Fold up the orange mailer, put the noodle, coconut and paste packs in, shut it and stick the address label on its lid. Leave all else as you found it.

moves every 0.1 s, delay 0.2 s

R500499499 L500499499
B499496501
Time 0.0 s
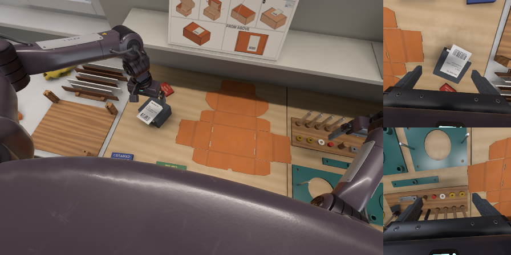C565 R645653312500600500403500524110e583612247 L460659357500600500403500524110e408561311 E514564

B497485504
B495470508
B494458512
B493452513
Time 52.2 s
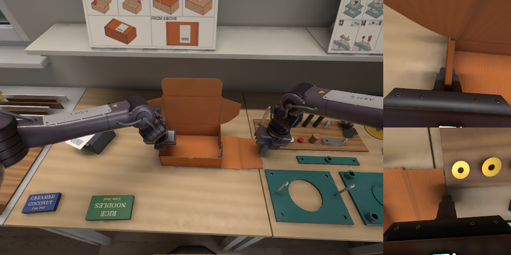C552 R573655345490599500599510496000e611550289 L476655355505592538600497496009e409568295 E500551

R490478499501500518500
R487477500501500519500 L501503501503500500500
R481480500500500519500 L501503501503500501500
R476485501500500518500 L501503501503500501500
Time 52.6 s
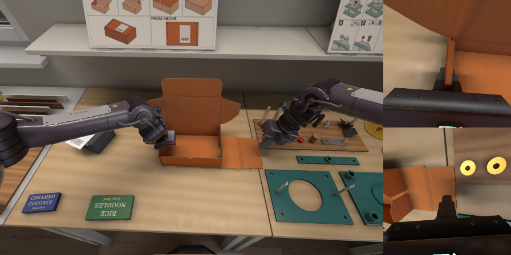C552 R569646345465594502594535496000e618549281 L476655355504592538600497496009e409568295 E500551

R474496501501500516500 L501503501503500501500
R476509500501500513520
R482518500502501508500
R488520500504503503540
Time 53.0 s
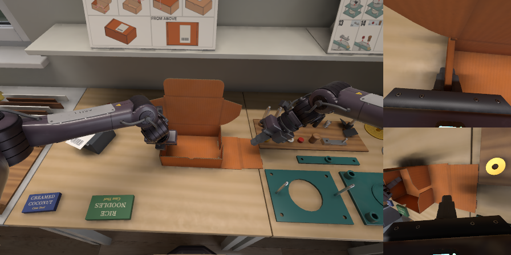C552 R559642346442582502582558496000e621552277 L476655355501592538600500496009e411568297 E500551

R491510500506505501540
R491496500508507501540e508499488
R487489500509507502540e509499485
R482489500509507502540e507502488
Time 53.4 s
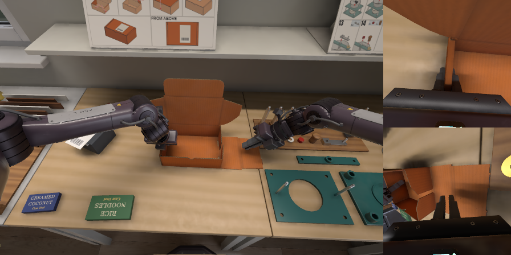C552 R554648346438578511578562496015e621557276 L476655355501592538600500496009e411568296 E500551

R475490500509508501500
R468489501509508500500
R465491501509507499500
R464492502509506499500
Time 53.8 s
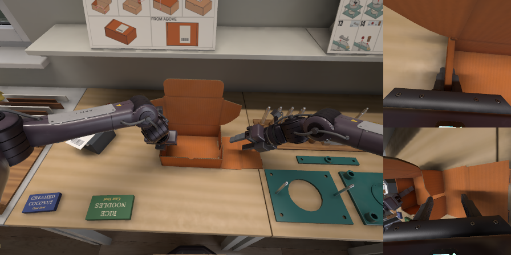C552 R544643346439574529577564496062e625557270 L476655355501592538600500496009e411568297 E500551

R466493501507505498500
R471492501504504497500
R482495500502502498500
hold
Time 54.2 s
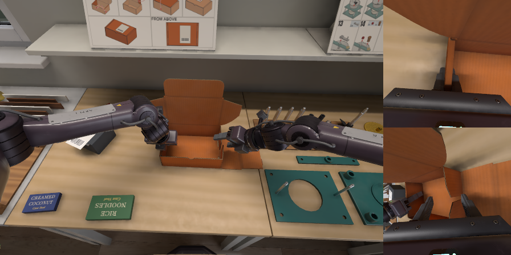C552 R529640347444572542578563496062e623560273 L476655355501592538600500496009e411568297 E500551

hold
hold
hold
R511498499497499496494
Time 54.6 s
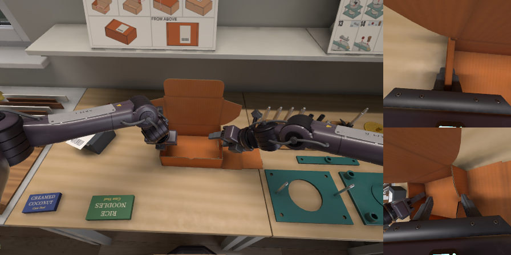C552 R527639347446572543579562496062e621560276 L476655355501592538600500496009e411568297 E500551

R524496498495498492482e501486501
R537494498492498488500 L499502501
R547496497489497485469 L498502501
R551501497488496483500 L495503501
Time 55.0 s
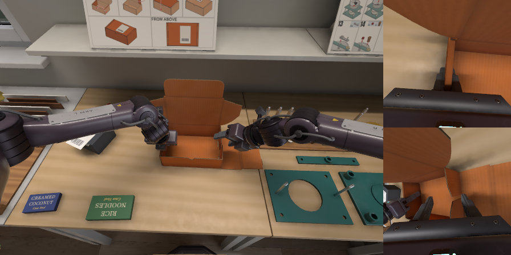C552 R534639347451578538583555495061e622558275 L477656355502592538600500495009e411568297 E500551

R552507498488496483478 L492503501
R550514497488496482500 L491503502
R547520497487496481490 L492503501
R539528497487496481500e477497528
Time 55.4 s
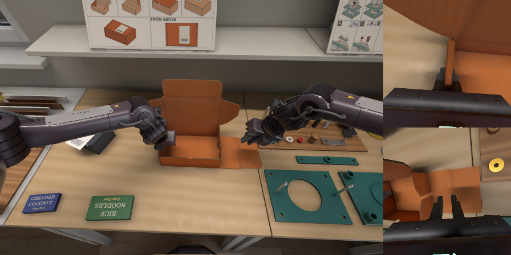C552 R556640346471593521594532492017e621552276 L475656355502592539600499496009e410568296 E500551

R528533498489496483495 L494503501502500498500
R517527499492497487500 L495503501502500497500
R508518498495499492500 L495502501503501497500
R503509498498500496500
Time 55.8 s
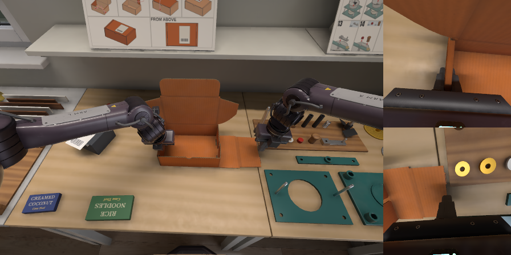C552 R572653345495600503600505495000e613551286 L474656355503592538600498497009e408568295 E500551

hold
R499499500
hold
hold
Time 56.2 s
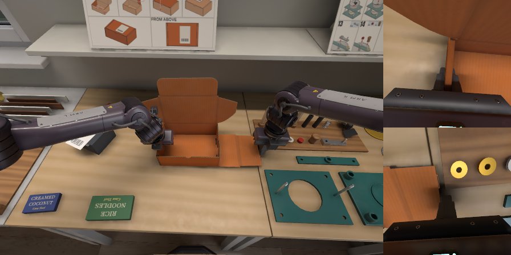C552 R573656345500600500600500495000e609553290 L474655355506592539600496496009e407568294 E500551

hold
hold
R498499499
hold
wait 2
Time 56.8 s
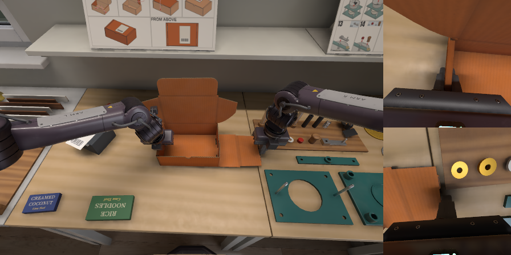C552 R573656345500600500600500495000e609553290 L474656355506592539600496496009e407568294 E500551

R499502501500499502500 L499503499
R498505503500498503500 L500503499
R494504503500499504500
R490500502500500504500
R490492501500499507500 L500503499
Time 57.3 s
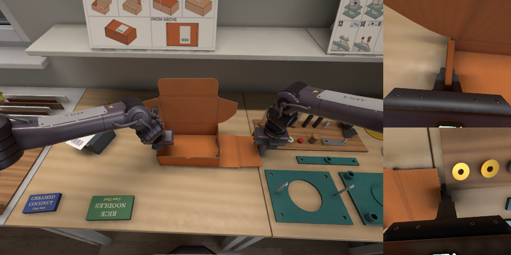C552 R573658346497600500600503496000e609553290 L474656355505592539600496496009e407568294 E500551

R489484500501499510500
R489479499501500514500
R487477499501500518500
R486476500501500520500
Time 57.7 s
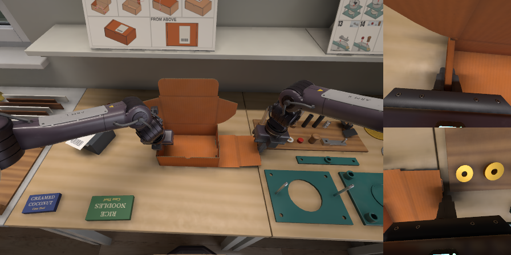C552 R571655347489599500599511496000e611553288 L474656355504592539600497496009e408568294 E500551

R483477500501500520500 L502503500502501499500
R479479500501500520500 L502503500502501500500
R475483500501500519500 L502502500503501500500
R473495500501500517500 L501502500503501500500
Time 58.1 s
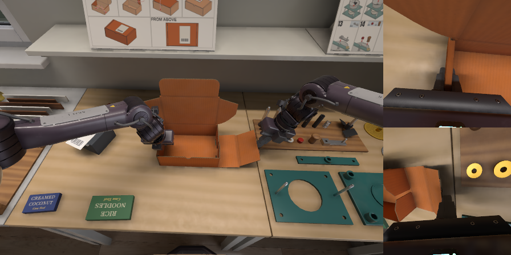C552 R566645347462593501593538496000e618553281 L474656355503592538600499496009e408568295 E500551

R475508500501500514520 L501502500503500500500
R481518500502501508500
R487520500503502503540
R489510499506504501540
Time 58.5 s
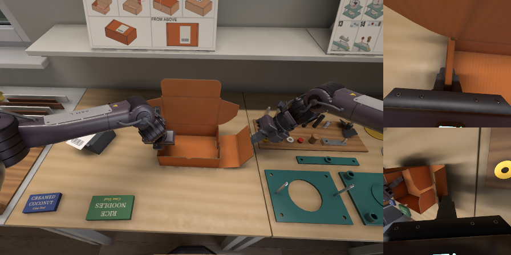C552 R556643347440580502580560497000e619557279 L474656355501592538600500496009e410568296 E500551

R489498499508507501540
R487490499509508502540
R482489500509507502538
R474488501509507501500e503500495 L500503500
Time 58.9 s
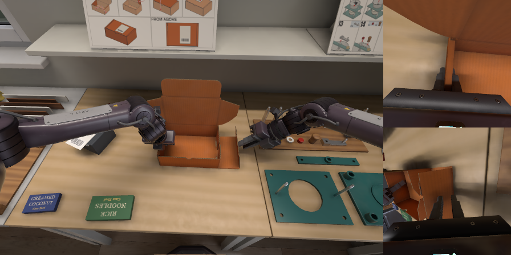C552 R551647347438578512578563497025e621560275 L474656355502592538600500495009e410568295 E500551

R468489501509507500500
R464491501509507499500
R462494500508507499500
R465494500506505498500
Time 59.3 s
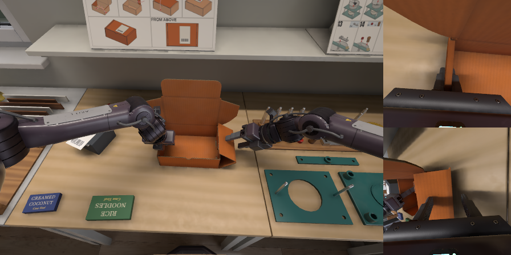C552 R540643348439574530577564497062e624561271 L474656355502592539600500495009e409568296 E500551

R471493500504503497500
R483495500503502497500
hold
R499499499
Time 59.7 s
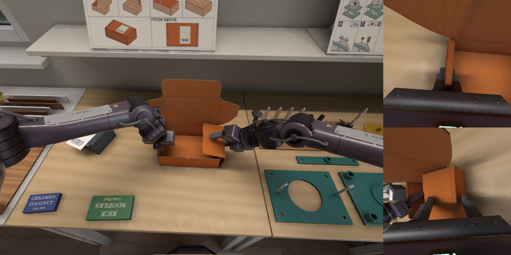C552 R526640348444572541578562497063e620564275 L474656355502592539600500495009e410568296 E500551

hold
R499500499500500499500
R497502500499500493500
R496504501499501486497
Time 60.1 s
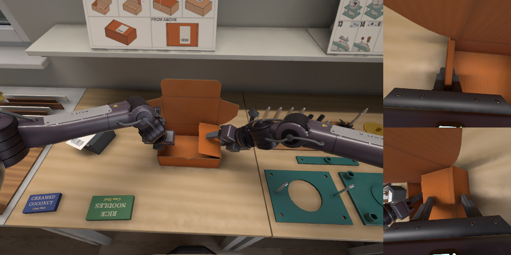C552 R524639348446572543579561497063e620564276 L474656355502592539600500495009e409568296 E500551

R496506503499501482500e476493530
R497508504499500481493
R498510506499500482500
R500511506499500482487
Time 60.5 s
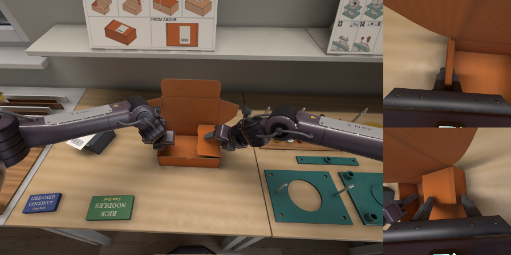C552 R524641349460581543589546496063e614562284 L474656355501592538600500496009e410568296 E500551

R500513505499500482500
R500514505499500483490
R503516505499500483500
R503517505499499485490
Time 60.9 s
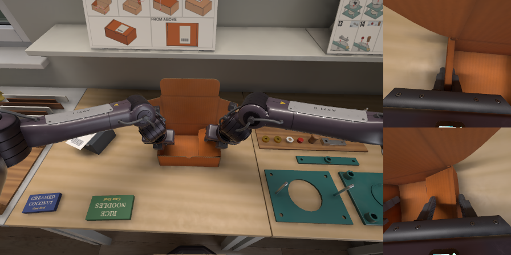C552 R524645351485590541598519495050e601560295 L474656355500593537600501498009e410568296 E500551

R506516503499500489490
R505513500500500493488
R505509499
R504507498500500499490
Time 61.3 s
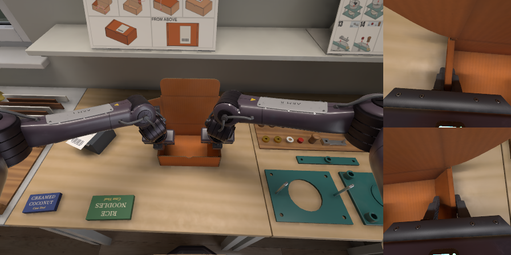C552 R527650353505591540600496495033e589561302 L474656355500593537600500498009e411568296 E500551

R504507498499501498490
R503507498499501497490
R504507498499501499490
R504506498499501500490
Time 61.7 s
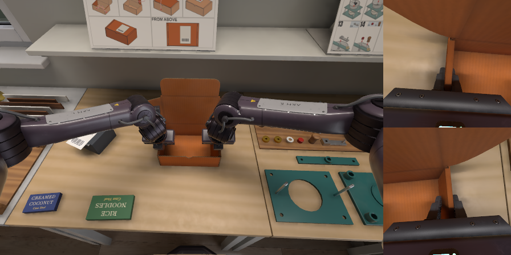C552 R527650353505591541600496496024e589561302 L474656355500593537600500498009e411568296 E500551

R504506499499501500490
R504506499499502501491
R503506499499501500492
R503506499499501499492
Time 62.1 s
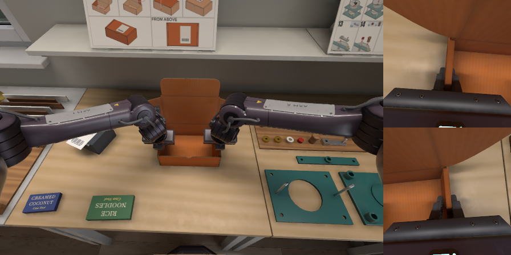C552 R528650353501591541600500497017e593561300 L474656355501593537600500498009e411568296 E500551

R502506499499501498493
R502506499499501498493
hold
hold
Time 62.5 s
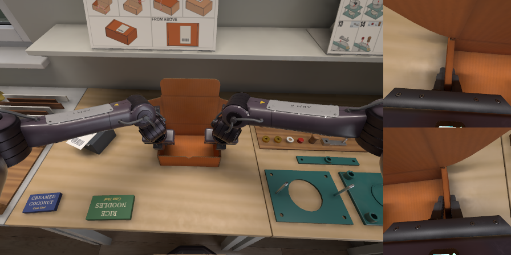C552 R528650353500591541600502496014e594561300 L474656355501593537600500498009e411568296 E500551

hold
hold
hold
hold
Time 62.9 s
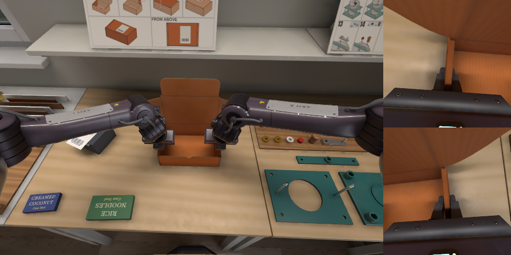C552 R528650353500591541600502496012e594561300 L474656355500593537600500498009e411568296 E500551

R500506499499501499495
R500506499499501500495
R500506499499501500495
hold
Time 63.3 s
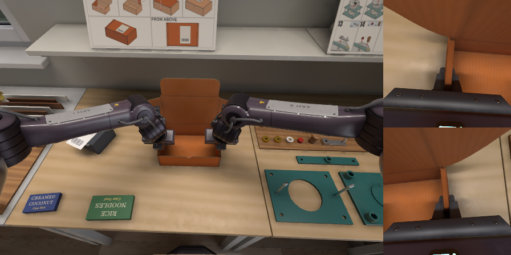C552 R529650353501591541600501496009e594561300 L474656355500593537600501498009e411568296 E500551

R499505499499501503500
R499504499499501507500
R499504499499501505500
R500504499499501500500
R500505499499501495500
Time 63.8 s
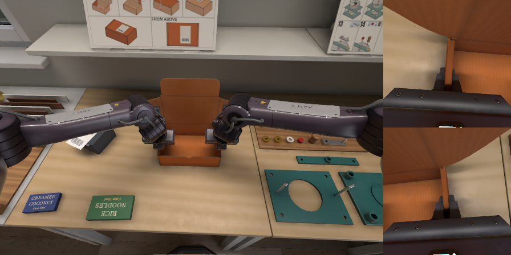C552 R529650353500591541600502496009e595561299 L474656355501593537600500497009e411568296 E500551

R501506499499501491500
R501507499498501492500
R499507499499502497500 L503501499504502499500
R499506499499502500500
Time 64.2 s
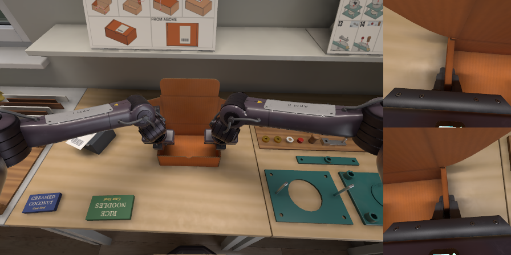C552 R529650353503591541600498497009e592561301 L473656355500593537600501497009e410568296 E500551

R499506499499502502500
R500505499499502502500
hold
hold
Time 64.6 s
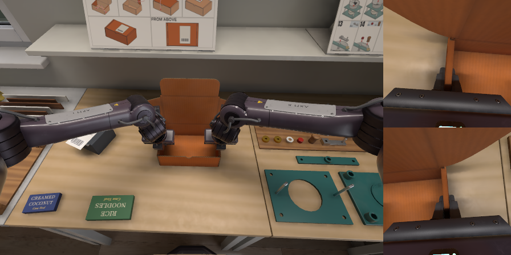C552 R529650353502591541600499497009e593561300 L474656355500593537600501497009e410568296 E500551

R499509501499500500506 L502501500504501499506
R499513504499499500500 L501501501504500499500
R499517504 L501502501
R500520503 L502504502
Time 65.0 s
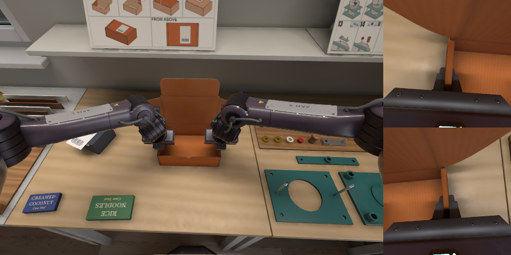C552 R529650354501591541600500498009e593561300 L474656356500593537600501498009e410568297 E500551

R500519501499501500506 L502507502
R500520500 L502511502
R500520500 L502514502
R500519500 L501517502
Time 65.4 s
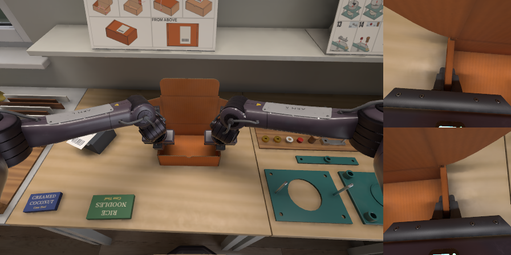C552 R529654355501591541600500498010e592563301 L474656356500593538600501498009e411568297 E500551

R500519500 L501519502
R499520501 L501520502
R499520501 L501521502
R500503503499500500500 L500503503499500500500
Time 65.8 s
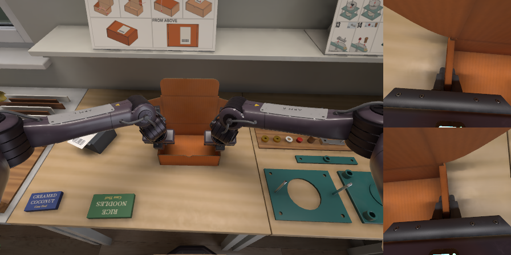C551 R529656356501592539600500498010e591564303 L474656358500593538600500498009e411569299 E500551

hold
hold
R500502498
hold
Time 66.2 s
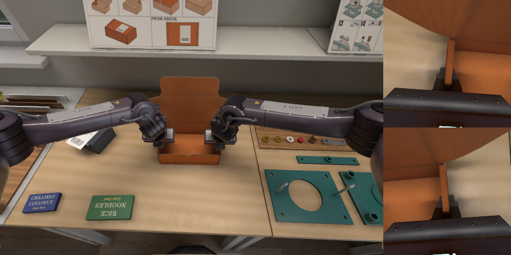C552 R529655355501593537600499498010e591563300 L474656356500593536600501498009e411568296 E500551

hold
R500501495503500500500 L500501495503500500500
R500499490505500500500 L500499490505500499500
R500500486505500500500 L500500486505500499500
R500504485 L500503484504500499500
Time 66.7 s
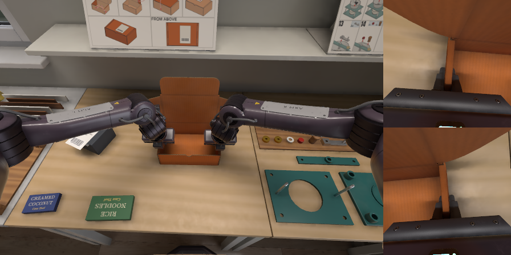C552 R529655354501593538600499498009e592563300 L474656356500593537600501498009e411568296 E500551

R501506488 L500505488
R501506493501500501500
hold
L500505497
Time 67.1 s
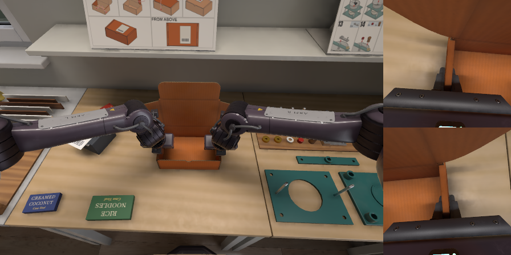C552 R529655350501591541600500498009e594564299 L473655351501591540600500499009e407568294 E500551

R500506497502500500531 L500505497502500500531
hold
hold
hold
hold
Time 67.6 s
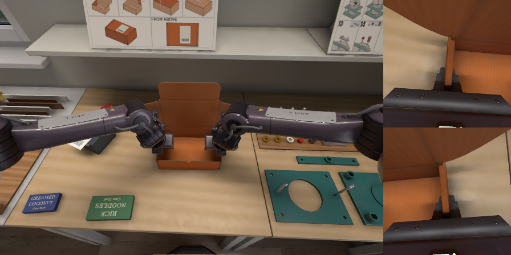C552 R529655349500591541600500498009e594564299 L473655351501592540600500498009e407568294 E500551

hold
R502505498502500499500
hold
hold
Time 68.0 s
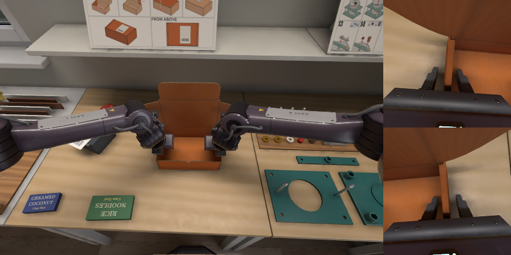C552 R528655349500591541600501498040e595564299 L474655351501592540600499498040e407568294 E500551

R502497498 L499497497
R502485496 L499484496
R502466495502500500500 L498465494502501500500
R502450493501498500500 L496448489501503501512
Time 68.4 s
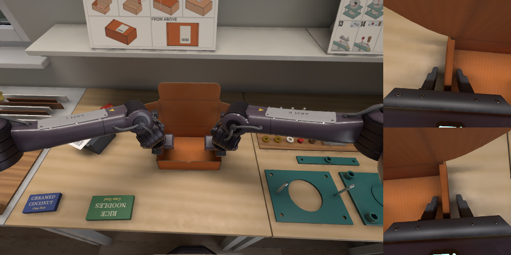C552 R528654349500592540600500499040e595563298 L474655350501592540600500498040e407568294 E500551

R509446491500490498500 L489450477499510502500
R519451490498479497500 L480464464495521504526
R527461491496469496500e538475474 L472480454492530506500
R532471492496463495500 L468493449491535507518
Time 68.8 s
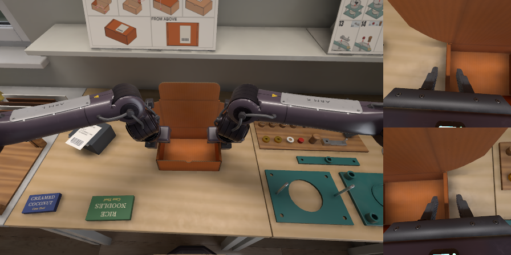C552 R530636346498591542600499505040e600555296 L472636345503591540600501491047e401560291 E500551

R534478493496461495500 L466500447491537507500
R535481493495460495500 L465503446491538507513
R534481493495459495500 L465505446490539508500
R534481493495459495500 L465508446490540508505
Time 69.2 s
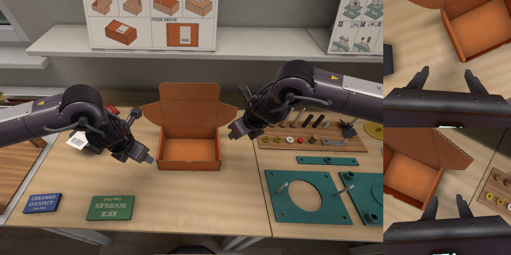C552 R543622343485594532583494555040e616547283 L458632324510596526583506444079e385555275 E500551

R533481493495460495500e505483492 L467516449491540509500
R532482493496462496500e499472496 L471526455493538510500
R526485494497469496500e495469499 L478526466496531508500
R518490496498479497500e494479502 L486520478498521505500
